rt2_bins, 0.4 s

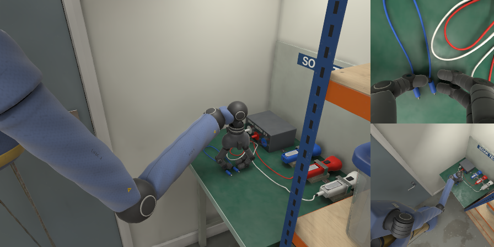R 773 -445 5, 0 0 -100, 69 -73 0, 19, tips 0 -22 158, 15 20 160, -15 20 160. Base. Camera -77 -792 748, 71 49 -50, 54 -84 -5

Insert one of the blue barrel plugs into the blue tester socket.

0 128 128 124 128 128 128 222 128 128 128 128 128 128 128 128 128 128 128 128
